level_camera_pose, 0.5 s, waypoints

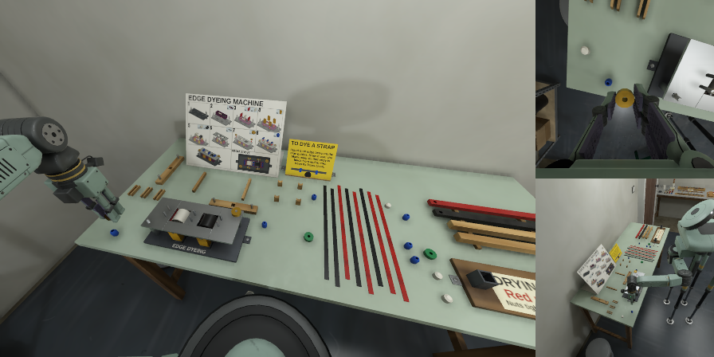R -446 435 311, -1 100 0, 100 1 5, 28. Base. Camera 552, 0 70 72, 100 0 0
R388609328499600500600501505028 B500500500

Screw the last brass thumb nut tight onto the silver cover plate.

R409597327500600499574500567000
